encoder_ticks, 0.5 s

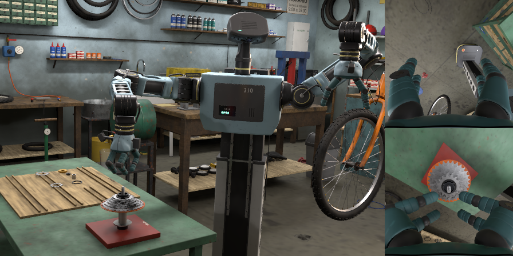R joints 100 43 -109 72 -80 82 33, 569 -290 194, 0 -2 -100, -100 10 0, 30, tips 19 -23 109, 19 23 109, -19 23 109, -19 -23 109. L joints 12 128 10 107 133 -98 110, 353 369 444, 0 0 -100, 0 -100 0, 112, tips 19 66 131, 19 -66 131, -19 -66 131, -19 66 131. Torso joints 719. Base. Camera 1851 228 595, -96 -23 -17, -24 97 4
3187,2533,812,2872,1138,2978,2427,30,19,-23,109,19,23,109,-19,23,109,-19,-23,109,2181,3501,2164,3264,3559,927,3296,112,19,66,131,19,-66,131,-19,-66,131,-19,66,131,719,0,0,2048

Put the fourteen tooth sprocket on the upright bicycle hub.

3190,2544,812,2883,1137,2976,2428,31,19,-23,109,19,23,109,-19,23,109,-19,-23,109,2189,3504,2167,3273,3563,926,3304,112,19,66,131,19,-66,131,-19,-66,131,-19,66,131,719,-29,-49,2105
